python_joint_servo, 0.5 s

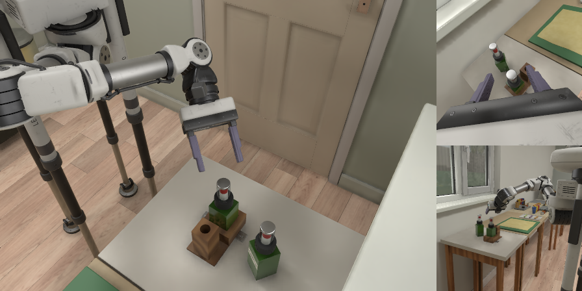R joints 51 112 -83 139 -119 100 114, 687 44 216, 73 -33 -60, -42 -91 -1, 70. Torso joints 593. Base. Camera 1055 -293 780, -51 47 -72, 68 73 -1
arm.servo_j([0.886, 1.950, -1.441, 2.426, -2.070, 1.745, 1.988])
arm.gripper.move(0.070)
torso.move(0.593)
base.move(0.000, 0.000, 0.000)

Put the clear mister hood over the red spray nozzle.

arm.servo_j([0.856, 1.990, -1.315, 2.475, -1.932, 1.837, 2.038])
